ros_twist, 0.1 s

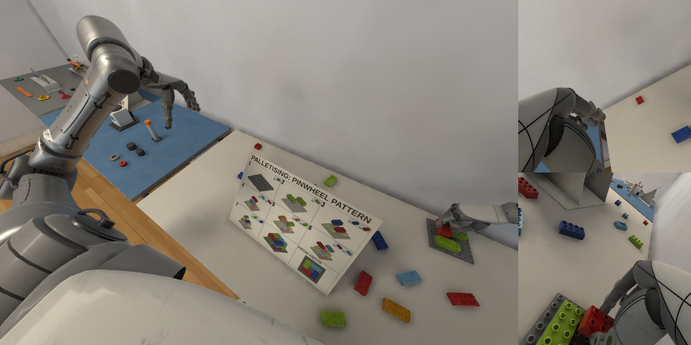R 654 -484 50, 0 2 -100, 10 99 2, 13, tips 16 32 133, 18 72 135, 7 49 68, -11 47 60. L 494 458 366, 0 0 -100, -100 0 0, 104, tips 9 10 133, 25 -112 135, 7 -113 135, -11 -113 131. Base. Camera 127 32 664, 61 27 -75, 40 -91 0

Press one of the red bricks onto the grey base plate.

right_twist: {linear: {x: -0.010, y: -0.006, z: -0.032}, angular: {x: 0.00, y: 0.00, z: 0.00}}
right_gripper: {position: 0.000}
right_thumb: {thumb_x: 0.000, thumb_y: 0.000, thumb_z: 0.000}
right_index: {index_x: 0.000, index_y: 0.000, index_z: 0.000}
right_middle: {middle_x: 0.000, middle_y: 0.000, middle_z: 0.000}
right_ring: {ring_x: 0.000, ring_y: 0.000, ring_z: 0.000}
left_twist: {linear: {x: 0.000, y: 0.000, z: 0.000}, angular: {x: 0.00, y: 0.00, z: 0.00}}
left_gripper: {position: 0.104}
left_thumb: {thumb_x: 0.000, thumb_y: 0.000, thumb_z: 0.000}
left_index: {index_x: 0.000, index_y: 0.000, index_z: 0.000}
left_middle: {middle_x: 0.000, middle_y: 0.000, middle_z: 0.000}
left_ring: {ring_x: 0.000, ring_y: 0.000, ring_z: 0.000}
cmd_vel: {linear: {x: 0.000, y: 0.000}, angular: {z: 0.00}}
